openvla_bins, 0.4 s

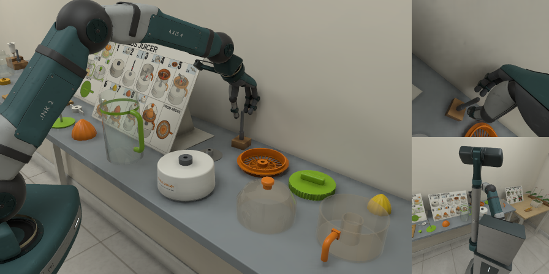R 106 -74 1143, 1 90 44, 73 -30 61, 33, tips 15 23 124, 24 71 125, 6 72 125. Base. Camera 1398, -1 -90 -44

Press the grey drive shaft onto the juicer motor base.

129 163 145 128 128 128 89 128 128 128 128 128 128 128 128 128 128 128 128
